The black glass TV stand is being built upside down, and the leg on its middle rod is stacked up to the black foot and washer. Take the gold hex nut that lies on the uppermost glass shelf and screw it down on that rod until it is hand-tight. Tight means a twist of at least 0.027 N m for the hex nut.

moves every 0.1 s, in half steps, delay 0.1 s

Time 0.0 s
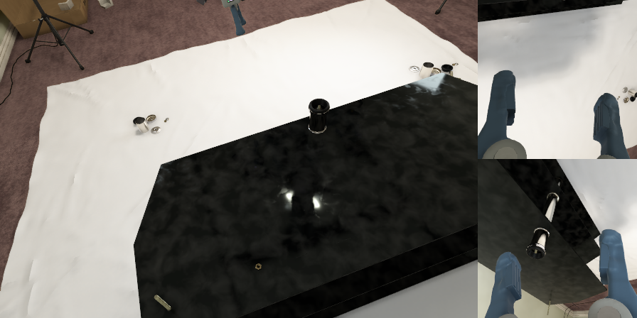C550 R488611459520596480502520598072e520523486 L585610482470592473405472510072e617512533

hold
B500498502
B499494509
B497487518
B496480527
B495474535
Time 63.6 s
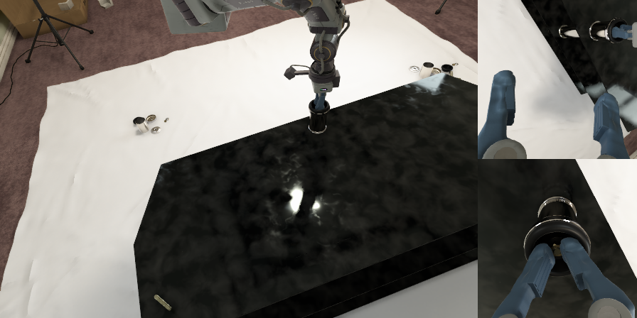C550 R540655421500600500501500600007e519554390 L541610479512591462452472417072e507512529

R502494499500410500500e500488504
R502498499500376500500
R500500500500364500500
R500500500500360500500
R498500501501358502500
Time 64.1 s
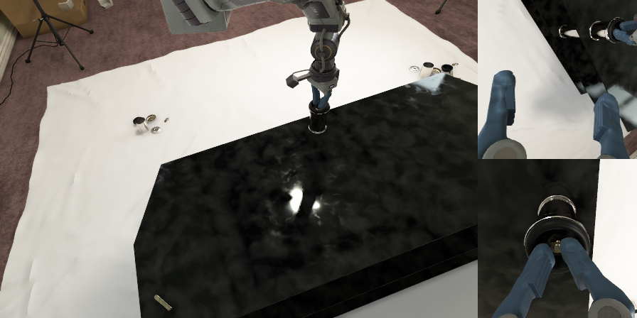C550 R540654421500600500443500582007e520552391 L541610479512591462452472417072e507512529

R500500500501358502500
R500500500500358500500
R500500500500358500500
R499498498500358500500
R499500498500358500500
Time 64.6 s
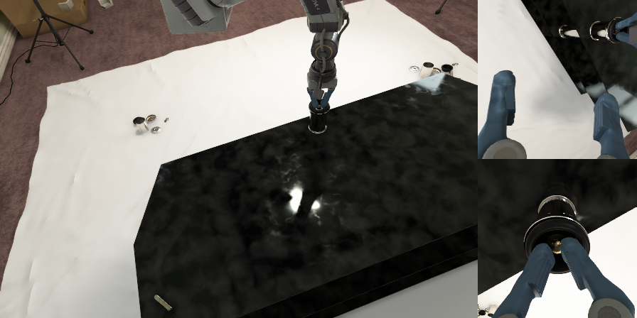C550 R540654421500600500400500492007e521547397 L541610479512592462452472417072e507512529

R500500500500360500500
R500500500500360500500
R500500500501358502500e505488524
R500500500501358502500
R500500500500358500500
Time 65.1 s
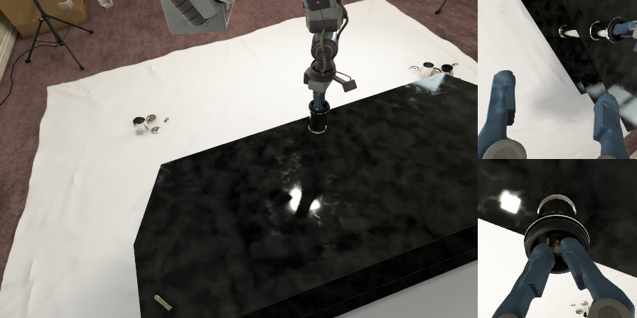C550 R540654421500600500456500410007e522544403 L541610479512592462452472417072e507512529

R500500500500358500500
R500500500500358500500
R500500500500358500500
R500500500502360499500
R500500500500360500500
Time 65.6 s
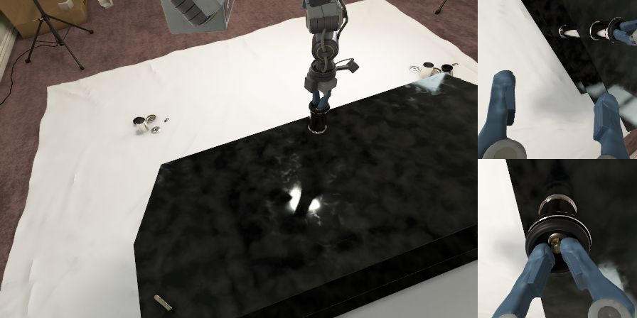C550 R540654421500600500556500417007e523541409 L541610479512592462452472417072e507512529

R500500500500358500500
R500500500500358500500e504496531
R500502500500358500500
R500502500500358500500
R499502498500358500500
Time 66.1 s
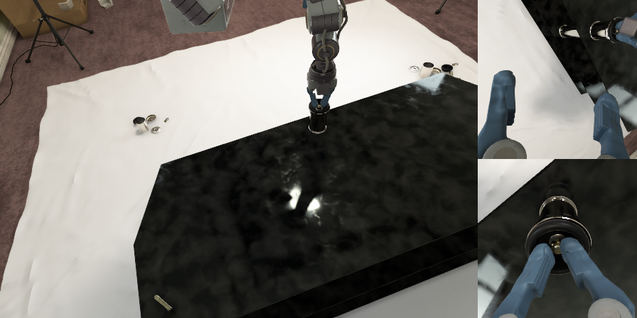C550 R540654421500600500600500506007e524540416 L541610480512592462452472417072e507512529

R500502500500358500500
R500502500500366500500
R500506500500406500500
R498508501500458500500
R498506501500530500500
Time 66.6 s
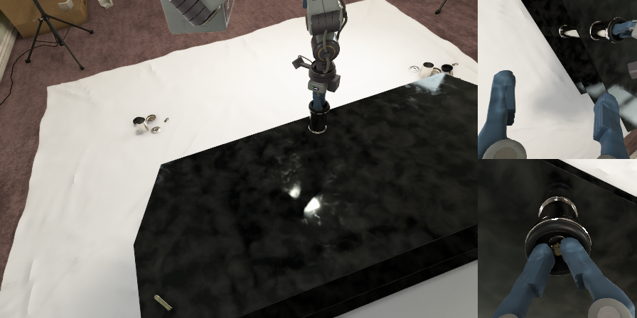C550 R540654421500600500551500586007e525540424 L541610479512592462452472417072e507512529

R497506499500586500500
R497506499500624500500e499504460
R497506499500640500500
R497506499500644500500
R497506499500646500500
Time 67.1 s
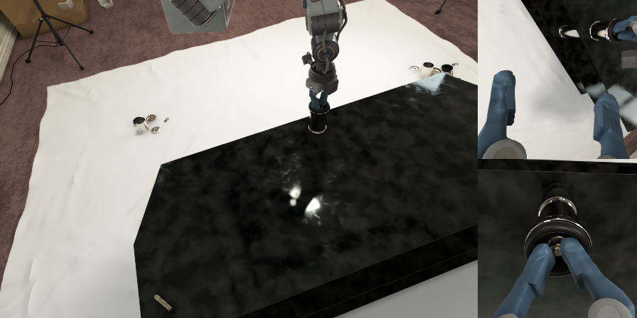C550 R540655421500600500587500549007e525540420 L541610480512592462452472417072e507512529

R497506499501646502500
R497506499501646502500
R497506499501644502500
R497506499498644501500e496514458
R497506499498644501500
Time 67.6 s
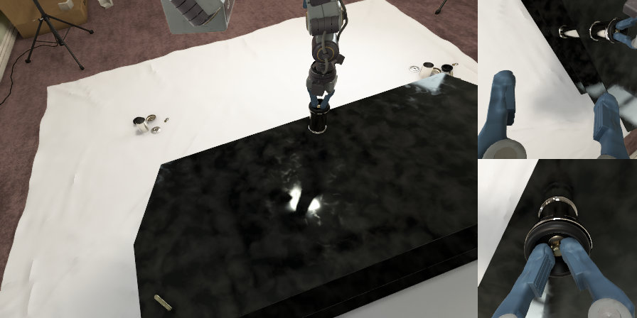C550 R540655421500600500586500449007e524541412 L541610479512591462452472417072e507512529

R497504499500646500500
R497504499500646500500
R496506500500644500500
R496506500501644502500
R496506500500644500500
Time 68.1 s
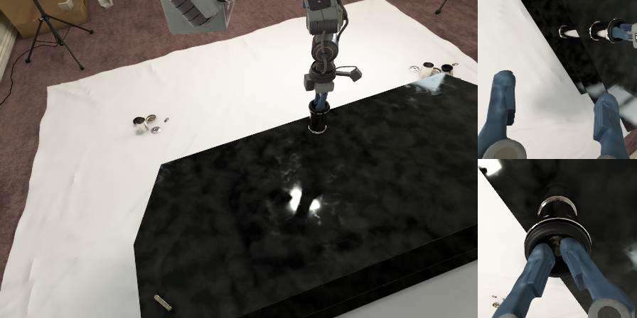C550 R540655421500600500499500400007e523544405 L541610479512591462452472417072e507512530

R496504500500646500500
R496504500500646500500
R496504501500644500500
R498504501500644500500
R498504501500644500500
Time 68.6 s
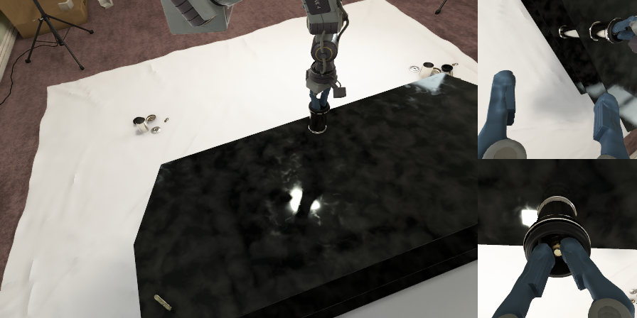C550 R540655421500600500413500451007e522547399 L541610479512591462452472417072e507512530

R498504501500646500500
R498504501502646499500e494530468
R498504501500644500500
R498504501500644500500
R498504501500644500500
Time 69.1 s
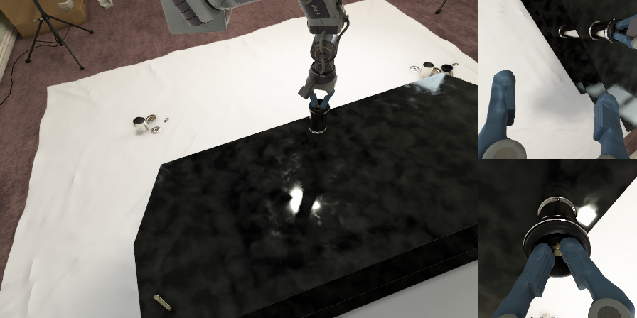C550 R540655421500600500414500550007e520551393 L541610479512591462452472417072e507512529

R498504501500646500500
R498504501500638500500
R498504501500598500500
R498504501500554500500
hold
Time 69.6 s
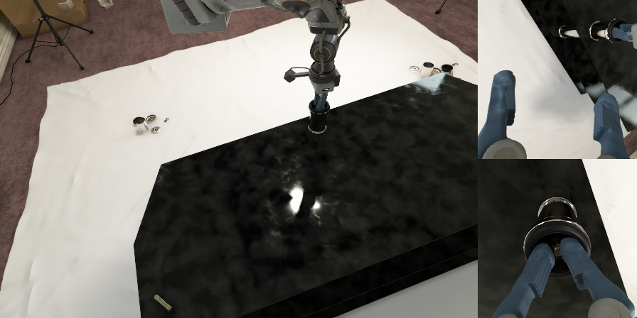C550 R540655421500600500493500600007e519555389 L541610479512591462452472417072e507512529

hold
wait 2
R500498500
R502494499500494500500
R502492499500456500500
R502494499500412500500
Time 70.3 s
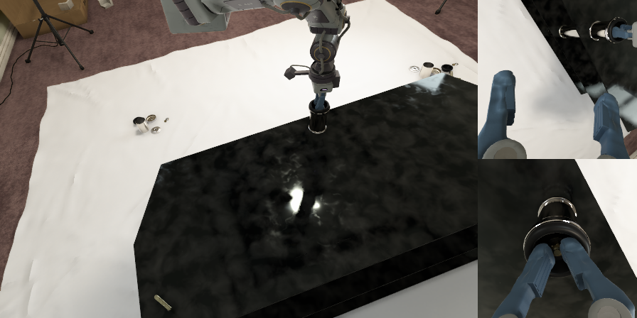C550 R540655421500600500500500600007e519555389 L541610479512592462452472417072e507512529

R500498500500378500500
R500500500500366500500
R500500500500362500500
R500498500500362500500
R500500500500362500500e502482516
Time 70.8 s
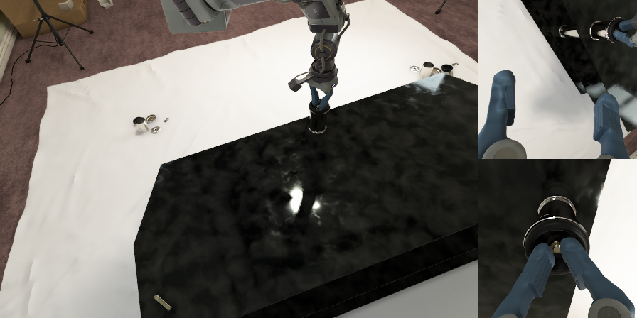C550 R540654421500600500429500570007e520551392 L541610479512592462452472417072e507512529

R500500500500360500500
R500500500501360502500
R500500500501360502500
R499500498500362500500
R499500498500362500500
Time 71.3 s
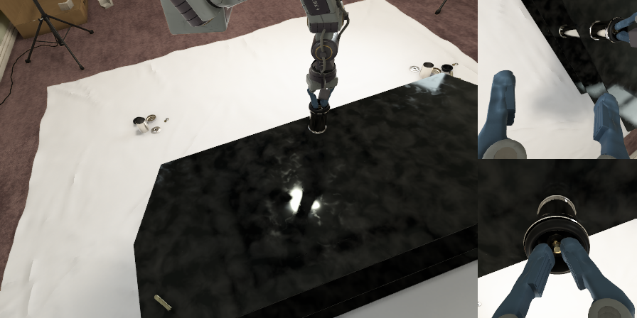C550 R540654421500600500403500475007e521548397 L541610479512592462452472417072e507512530

R500500500500362500500
R500502500500360500500e507490523
R500502500500360500500
R500502500500360500500
R500502500500362500500
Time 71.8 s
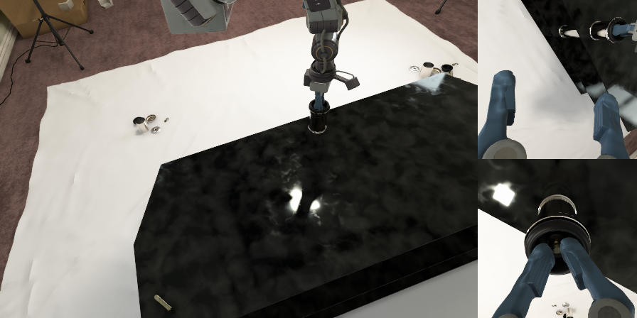C550 R540654421500600500471500404007e522545402 L541610479512592462452472417072e507512529

R500502500500368500500
R498506501500406500500
R498508501500458500500
R498506501500530500500
R498504501500586500500
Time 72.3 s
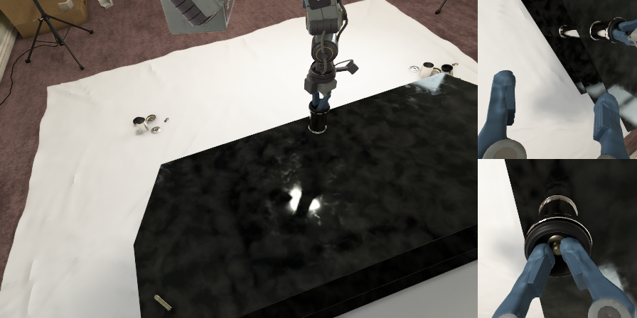C550 R540655421500600500548500412007e523543408 L541610479512592462452472417072e507512529

R498504501501622502500
R497504499501638502500
R497504499500642500500
R497504499500642500500e494522464
R498504501500642500500
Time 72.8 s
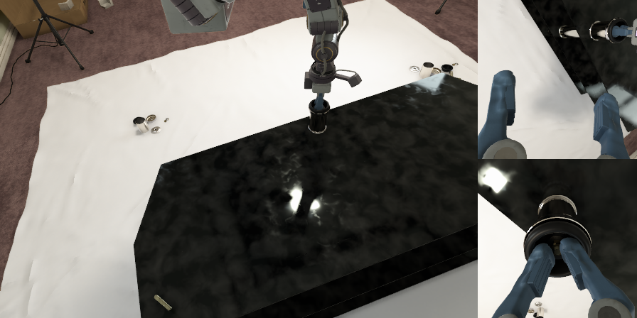C550 R540655421500600500473500404007e523545403 L541610479512591462452472417072e507512529

R497504499500642500500
R497504499500644500500
R497504499500642500500
R497504499500642500500
R497504499500642500500
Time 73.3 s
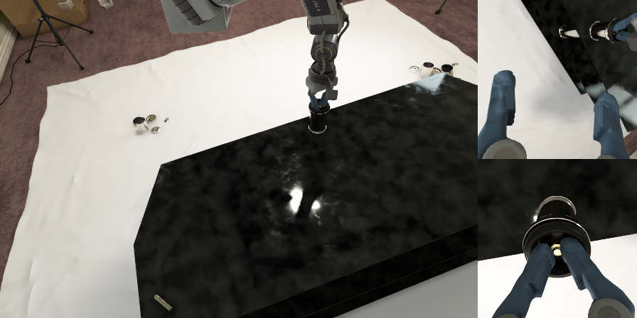C550 R540655421500600500404500473007e521549396 L541610480512591462452472417072e507512529

R498504501500644500500
R497504499500644500500
R497504499500642500500
R497504499500642500500
R498504501500642500500e493528477
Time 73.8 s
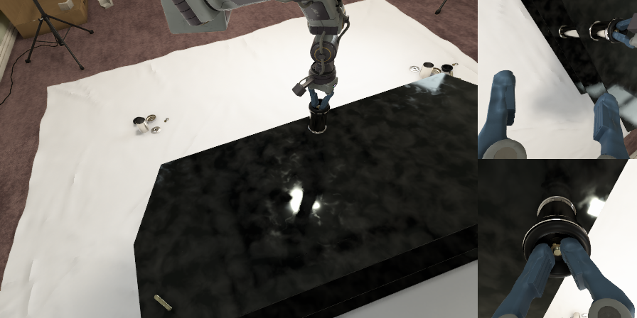C550 R540655421500600500427500569007e520552392 L541610479512591462452472417072e507512529

R498504501501636502500
R498504501501598502500
hold
hold
hold
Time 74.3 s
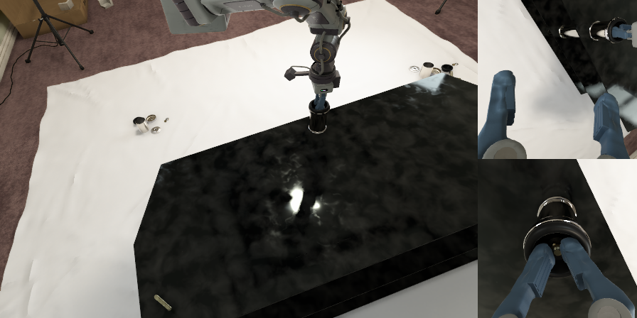C550 R540655421500600500500500600007e519556388 L541610479512591462452472417072e507512529

hold
R500492500
R500480500500494500500
R500474500500454500500
R500476500500406500540
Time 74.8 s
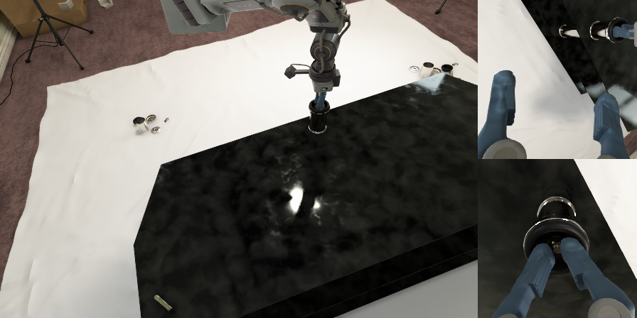C550 R540653421500600500499500600007e519556388 L541610480512592462452472417072e507512529

R496486501500370500540
R491492506500354500540
R487498505500350500540
R486500501500350500538
R485500495500350500500e499484507
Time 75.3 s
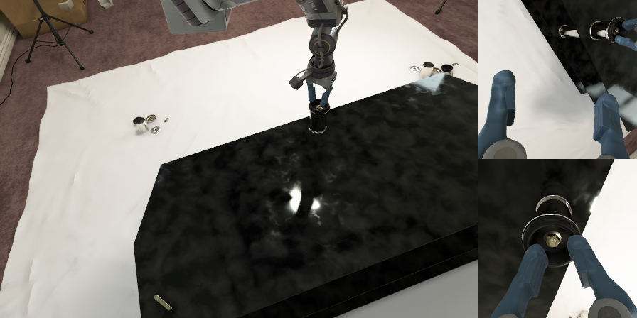C550 R538651421500600500418500557024e518550391 L541610479512592462452472417072e507512529

R485500489500350500500
R486500482500350500500
R491500478500350500500
R501500476500350500500
R511500478500350500500
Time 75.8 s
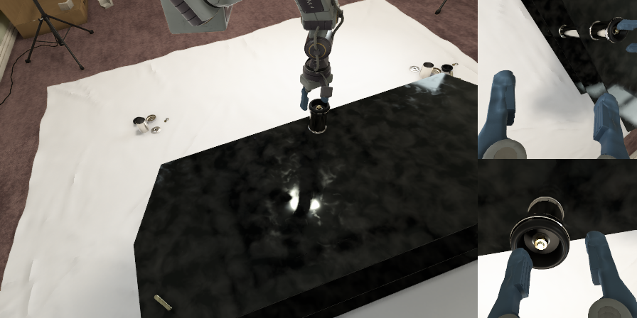C550 R536651418500600500412500453050e518546392 L541610479512592462452472417072e507512529

R519500484501350502500
R524500490501350502500
R526500496500350500500
R528500500500350500500
R526500505500350500500e512492536
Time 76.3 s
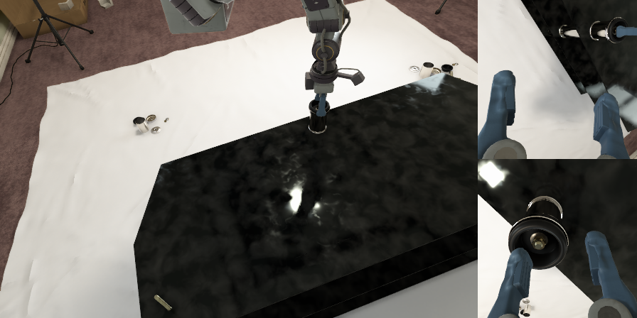C550 R540651416500600500503500400050e519542397 L541610479512592462452472417072e507512529

R523500510500350500500
R520500518502350499500
R516500519500350500500
R511500523500350500500
R506500526500350500500
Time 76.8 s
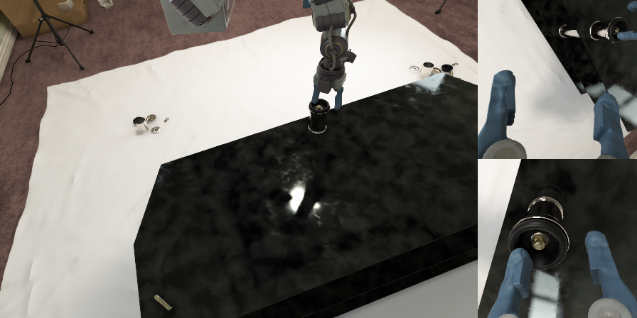C550 R544651418500600500590500457050e522541406 L541610479512592462452472417072e507512530

R500500526502352499500
R495504526502352499500e508494546
R489506522500352500500e507496545
R485506521500358500500
R488504513500398500500
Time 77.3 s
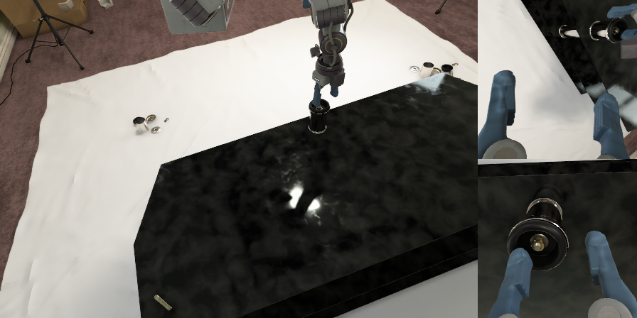C550 R544652424500600500579500561050e524539418 L541610479512592462452472417072e507512529

hold
hold
hold
R500500500
R498500501500500500500
hold
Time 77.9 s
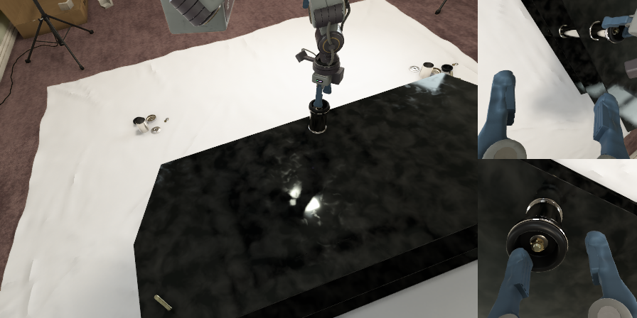C550 R543652425500600500554500584050e524539422 L541610479512592462452472417072e507512529

R500500500
R500506500
R500516500
R498522501
R498520501
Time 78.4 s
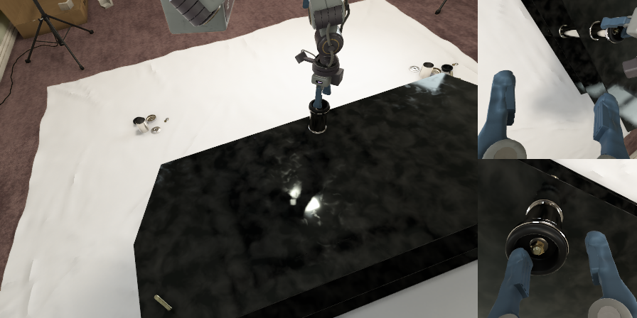C550 R542653425500600500554500584050e524539422 L541610479512592462452472417072e507512529

R498514501500512500500
R501508497500532500500
R504508494500564500500
R508506488502596499500
R509506484502620499500
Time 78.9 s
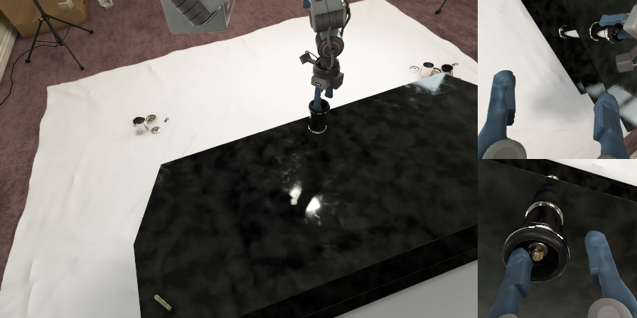C550 R543655424500600499572501570050e525542421 L541610479512591462452472417072e507512529

R509506479502632499500e497514445
R504506477500636500500e495514444
R499506477500636500500e493514445
R495506476499636498500e492514447
R490506476499636498500
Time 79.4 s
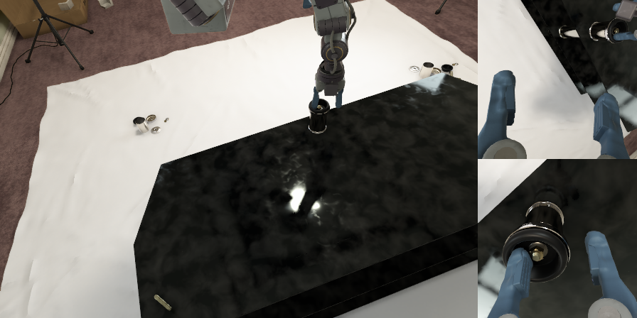C550 R545655420499600500598501482050e525543411 L541610479512591462452472417072e507512529

R487504477500636500500
R482504481498636501500
R479504485498636501500
R476504488498636501500
R475504493498636501500
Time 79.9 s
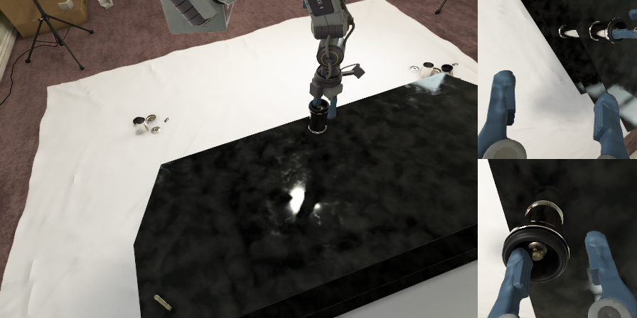C550 R542655416500600500539501408050e522545401 L541610479512591462452472417072e507512529

R473504498498636501500e487518462
R474504504498636501500
R475504508498636501500
R477504511498636501500
R480506514501636502500
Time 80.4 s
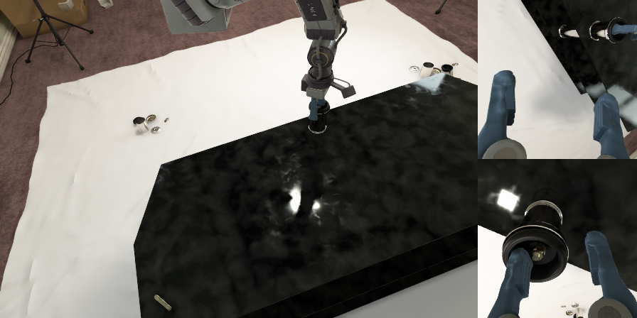C550 R537655416501600500444500417050e519548393 L541610479512591462452472417072e507512529

R484506519501636502500
R487506520501636502500
R490506523499636503500
R494506524499636503500
R499506524501636502500e507528497
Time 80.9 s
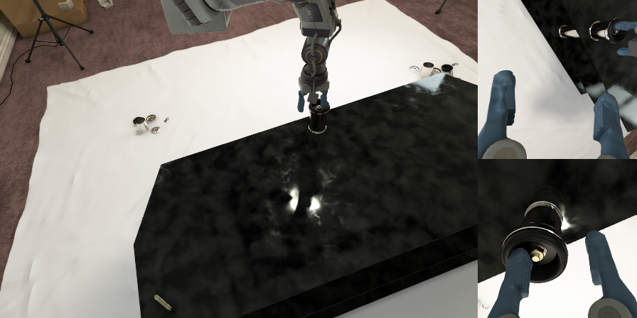C550 R535655420501600500400501502050e519551390 L541610479512592462452472417072e507512529

R505506524501634502500
R509506522501636502500
R514506518501636502500
R516508513503636501500
R516508509503636501500
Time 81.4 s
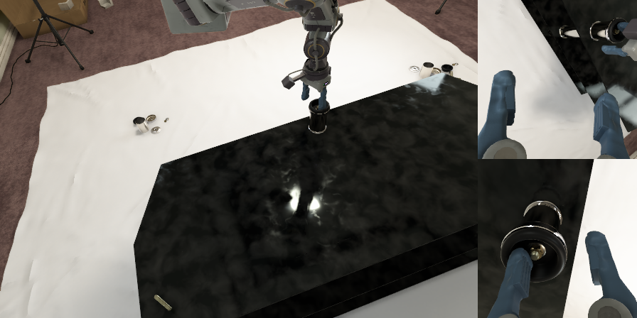C550 R537655425501600499446501584050e521555391 L541610480512592462452472417072e507512529

R513508506503612501500
R505508502503570501500
R496508501503532501500
hold
hold
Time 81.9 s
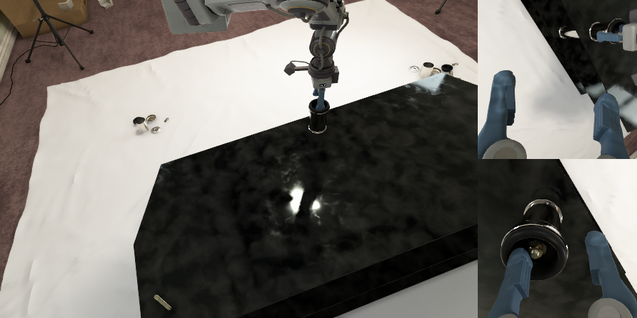C550 R540655426501600499503501600050e521558391 L542610479512591462452472417072e507512529

hold
R494500500
R496494501501494502500
R489492500501456502500
R484494498501414502500
R483496494500382500500e494486496
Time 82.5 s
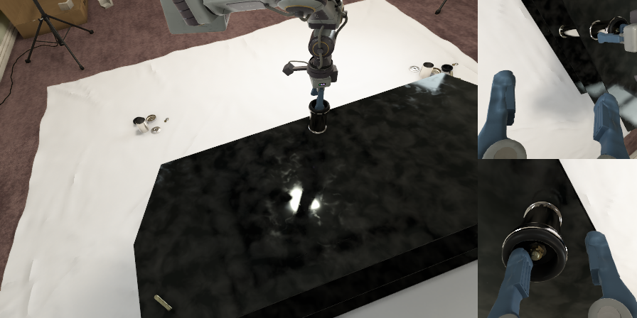C550 R539655426500600500490500600050e521558391 L541610480512592462452472417072e507512529

R480500488500370500500
R481500486500366500500
R482500481500368500500
R489500483500386500500
R492500486500412500500
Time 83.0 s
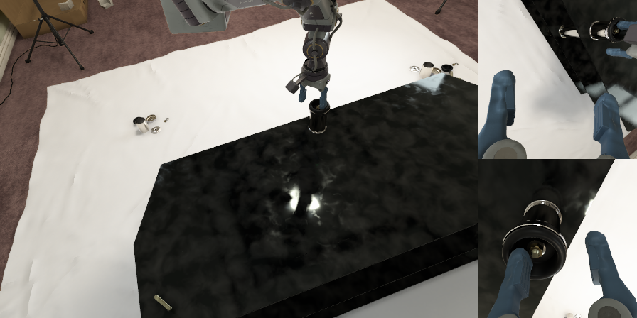C550 R535654423500600500414500551050e520554390 L541610479512591462452472417072e507512529

R496502491501446502500
R499506496
R499508498
R499510498500504500500
R498508501500522500500
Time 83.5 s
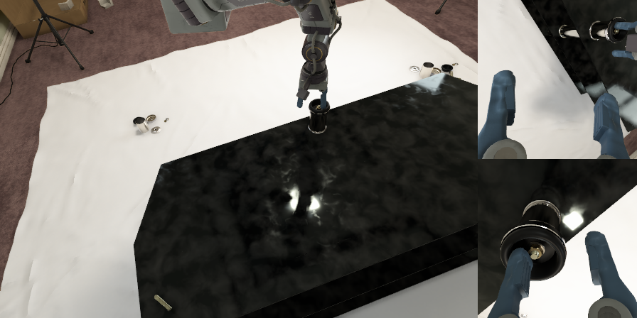C550 R534655422500600500402500521050e519553390 L541610479512592462452472417072e507512529

R500510504500546500500
R500510506500572500500
R500512511501590502500
R500512511499598503500
R499514507500598504500
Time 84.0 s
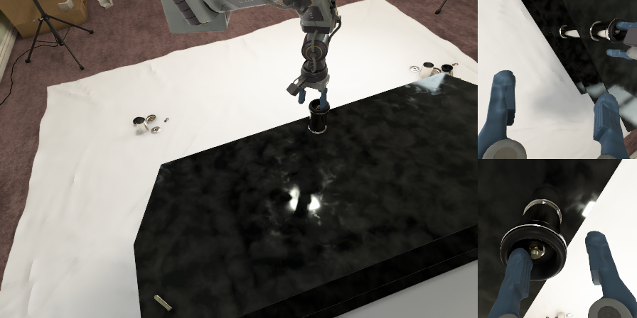C550 R536655424502600500419501559050e520554390 L541610480512592462452472417072e507512529

R497514503501592504500
R494516502501584504500
R492516501501576504500
R492516501501568504500
R489516500502558506500e501524491
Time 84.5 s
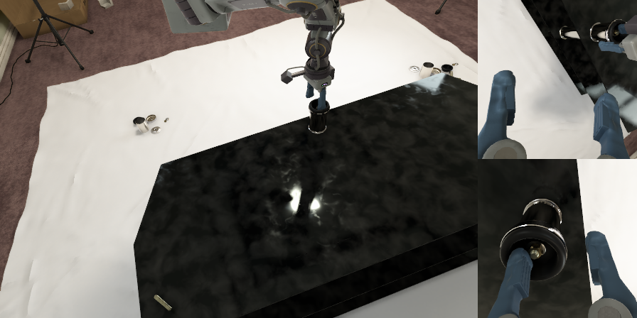C550 R538655426502600499467501595050e521557391 L542610480513591462452472417072e507512529

R487516501502550506500
R485514500502534506500
hold
hold
hold
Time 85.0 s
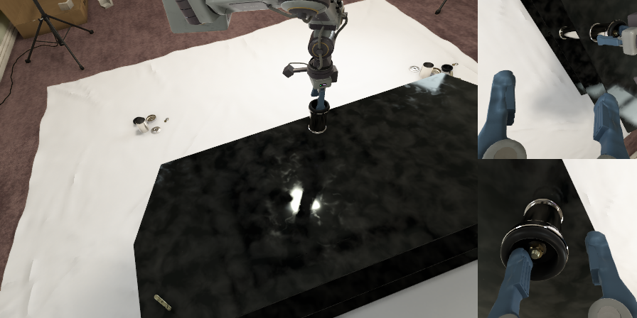C550 R540655426501600499493502600050e521559391 L542610479513591462452472417072e508512529

R481514501503504503500
hold
R481514501
hold
R485508500
R494498500
R500484500
R502468499
